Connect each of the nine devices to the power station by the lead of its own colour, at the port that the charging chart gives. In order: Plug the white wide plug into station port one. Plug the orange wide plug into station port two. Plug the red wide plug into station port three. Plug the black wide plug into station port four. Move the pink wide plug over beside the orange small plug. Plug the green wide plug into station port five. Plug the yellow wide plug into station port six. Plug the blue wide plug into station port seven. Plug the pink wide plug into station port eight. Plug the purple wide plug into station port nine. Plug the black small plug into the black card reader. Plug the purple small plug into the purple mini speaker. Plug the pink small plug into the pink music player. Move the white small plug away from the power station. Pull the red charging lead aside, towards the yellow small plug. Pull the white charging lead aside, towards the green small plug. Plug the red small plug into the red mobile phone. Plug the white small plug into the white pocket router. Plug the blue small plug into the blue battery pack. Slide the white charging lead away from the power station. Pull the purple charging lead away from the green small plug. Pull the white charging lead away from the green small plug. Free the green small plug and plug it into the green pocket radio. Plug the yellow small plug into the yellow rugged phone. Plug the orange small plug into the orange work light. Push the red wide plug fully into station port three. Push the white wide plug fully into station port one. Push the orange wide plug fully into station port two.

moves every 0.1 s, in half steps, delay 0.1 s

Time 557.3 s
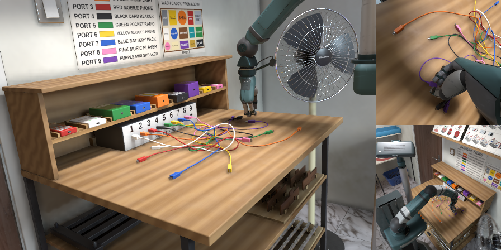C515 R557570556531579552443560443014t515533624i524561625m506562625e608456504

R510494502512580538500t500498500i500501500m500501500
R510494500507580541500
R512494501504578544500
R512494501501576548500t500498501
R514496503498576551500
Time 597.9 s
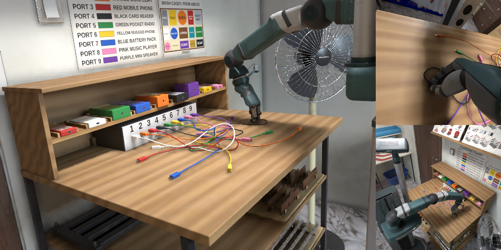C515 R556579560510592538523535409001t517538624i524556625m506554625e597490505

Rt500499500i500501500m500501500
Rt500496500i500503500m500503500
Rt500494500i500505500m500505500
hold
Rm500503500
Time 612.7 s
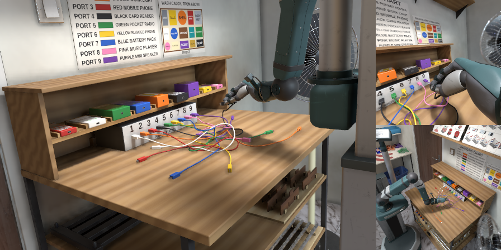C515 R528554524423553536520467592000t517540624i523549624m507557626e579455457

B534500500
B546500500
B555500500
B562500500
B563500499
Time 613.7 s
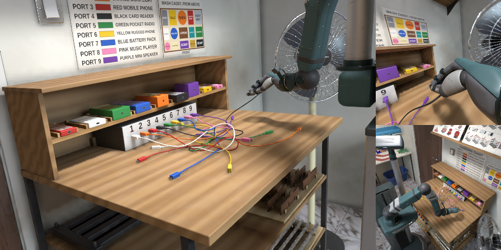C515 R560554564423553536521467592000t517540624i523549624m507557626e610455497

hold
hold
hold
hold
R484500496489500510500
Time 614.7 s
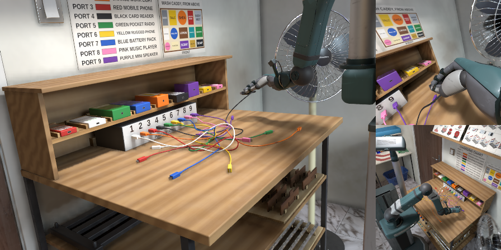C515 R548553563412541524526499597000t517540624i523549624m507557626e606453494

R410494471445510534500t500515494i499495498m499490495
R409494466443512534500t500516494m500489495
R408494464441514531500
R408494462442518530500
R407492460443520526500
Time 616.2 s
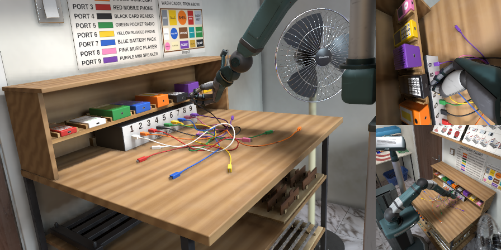C515 R499552550405516525527585545000t517540624i524549624m506556626e590458482

hold
hold
hold
R492496506496502499500
R487496513494504499500
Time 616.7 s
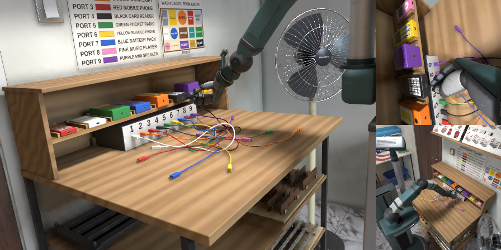C515 R499552550405517525527585545000t517539624i523549624m507556626e590458482

R489498512
hold
hold
hold
R500502500
R498504501
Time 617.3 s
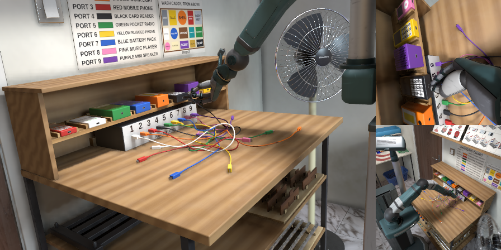C515 R497552552405518526528586543000t517539624i523549624m507556626e589459482

R495504503
R493504503
R493502503
R493500504
hold
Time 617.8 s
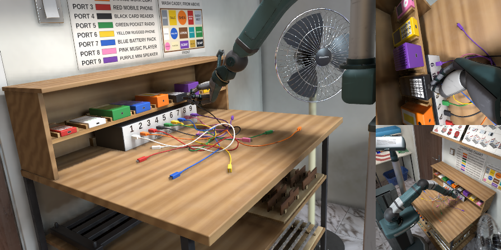C515 R496552552405518526528586543000t517539624i523549624m507556626e588460483

Rt500512496m499492496
Rt500511496
hold
R502500499
R512498491
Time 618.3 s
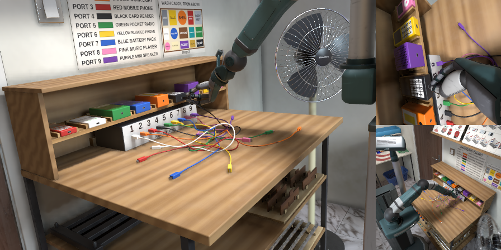C515 R496552553405517526528586543000t517539624i523549624m506556626e588461483

R520496484
R517496488
hold
hold
hold
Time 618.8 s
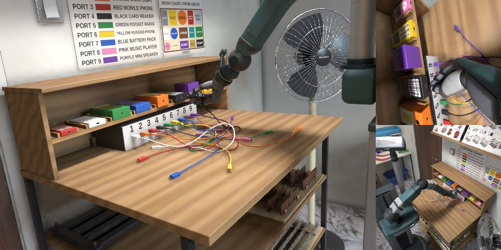C515 R499552551405518526528586543000t517539624i523549624m506556626e589458482

R500498498
hold
hold
hold
R490502506
R483502510500500500500
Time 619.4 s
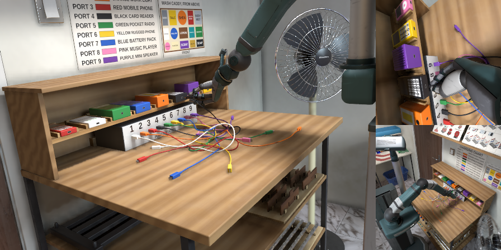C515 R499552551405518526528586543000t517539624i523549624m506556626e590458482

R486502507
R495500503
hold
hold
R498502501
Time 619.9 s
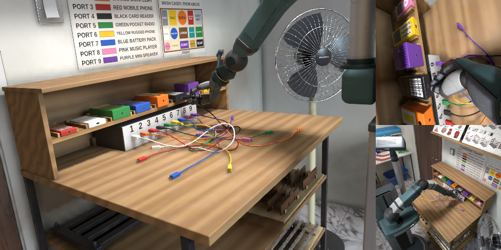C515 R496552552405518526528586543000t517539624i523549624m506556626e589460483

R496504501
R496504501
R495504503
R493502504
R493500504
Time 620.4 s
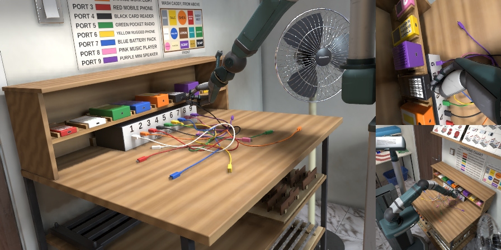C515 R495553553405518526528586543000t517539624i523549624m506556626e588462483

hold
Rt499511496
hold
hold
R495498505t499517493i498494497m500490495
R489496510t500521491i498493496m499488494
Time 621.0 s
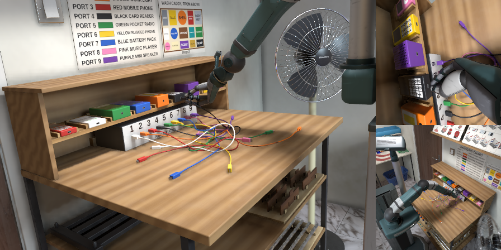C515 R494553553405518526528586543000t517539624i523549624m506556626e588463483

R484498515i498492496
R482498514t500521491
R482498514m500487494
R477498517t501522490i497492496m501486493
Rt502526487i496490495m501485492
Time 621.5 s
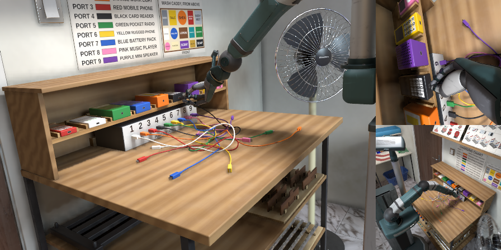C515 R491553556405518526528586543000t517541623i524549624m505556626e586466484

Rt502528486i496489495m500483491
R495494505t502529485
hold
hold
Rm504486492
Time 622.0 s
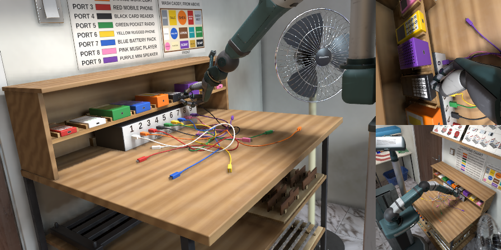C515 R490553557405518526528586543000t518543622i524547623m501553625e586467484

hold
R495498505502498499500
R490496508508492494500m499482491
R488496509510492494500i495488494
R488498507500500502500
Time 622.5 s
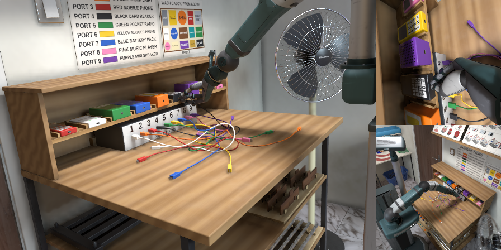C515 R490553557405520523529584547000t518542623i525548624m507556626e586467485

R488500507492508508500
R488498509494508507500i494490495
hold
hold
R489494510507494496500
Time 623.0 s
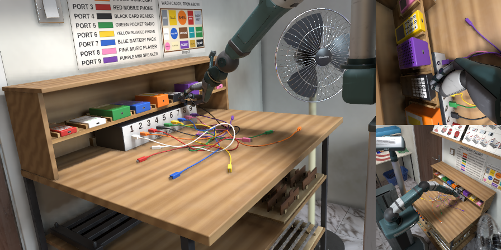C515 R490553557405518526528586542000t518542623i526547624m507556626e586467484

R489494510512488493500
R490496508504498499500
R488498507492510508500
R488500507487516513500
R490500508487514511500
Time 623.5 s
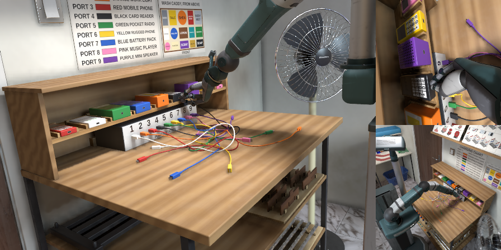C515 R490553557405517527528587541000t518542623i526547624m507556626e586467484

R489498510497504503500
R489496510507492496500
R489496510509492496500
R488496509
hold
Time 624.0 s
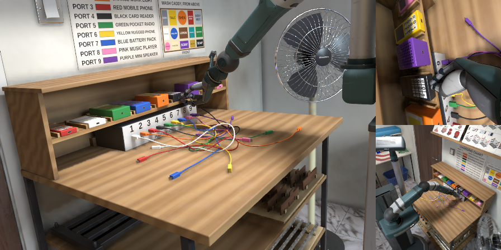C515 R490553557405518526528586542000t518542623i526548624m507556626e586467484

hold
R493496504t500524488i494492496m498484491
R498498500t500522490i495493496m498485492
R500498500t500520491i496493497m497486493
Rt499519492i498494497
Rt500518493i498495498m497486494
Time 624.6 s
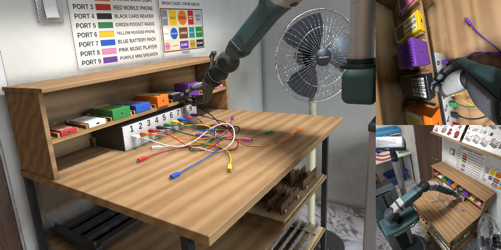C515 R490553557405517526527586542000t518542623i523548624m507557626e586466484

Rt499514495i498495498m499489495
Rt499511496i499496499m500491496
Rt499515494i499494498m500489495
R503500497t500519491i498492496m500487493
R508500494t500521491i498491496
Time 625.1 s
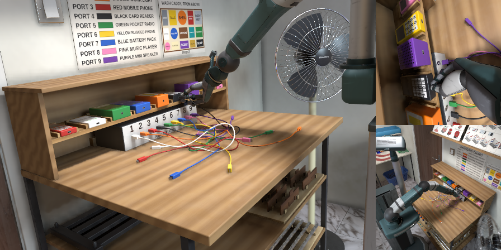C515 R490553557405517526527586543000t518541624i523550625m506556626e586466484

Rt500518493i498493497m499488494
Rt499514495i498495498m498490495
hold
Rt499514494
R502500499m500490495
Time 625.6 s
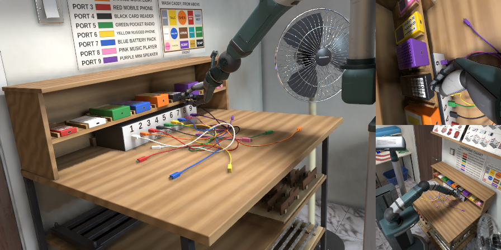C515 R491553556405517526527586543000t517541624i523550625m505556626e587465484

R508498494
R515498489t499512496i499495498m500491496
R518496486
R515496487
R510498492
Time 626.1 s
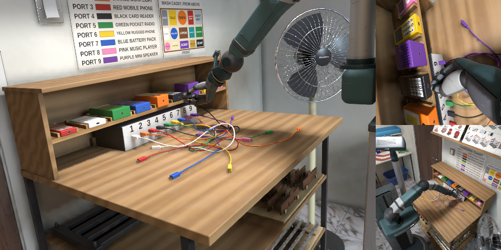C515 R494552554405517526527586543000t517540624i523550625m506556627e588462483

hold
Rt499511495
Rm500492496
R502500499500498498500i499496498
R518500494502498499500
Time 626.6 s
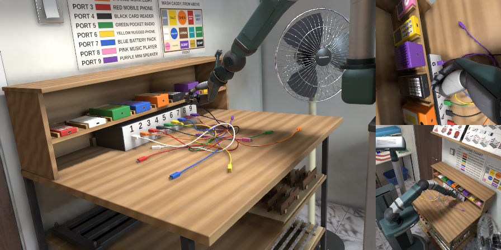C515 R495552553405517526527586543000t517540624i523550625m506556626e588461483

R540500489507498497500
R565502484511496496500
R583502480515494495500
R591506480520492494500t499512496i499495498
R593510481522492493500t499514495m500491496
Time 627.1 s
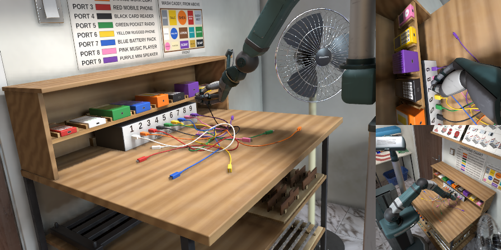C515 R510553549405518524528581552000t517540623i523550625m506556626e594453483

R593516487525492489500t499516494i499494497m500490495
R593518489527490488500t500516494i498493497m500489494
R594518491530490486500
R595520489530492486500
R593520489530492486500
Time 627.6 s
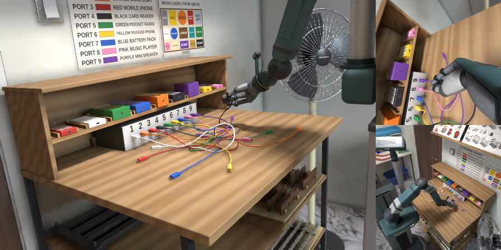C515 R534557546405523521531563572000t518541624i523550624m507556626e601449486

R593520489530494484500
R593520491531496483500
R593520491529496482500
R591520497529498480500
R589520504529500480500
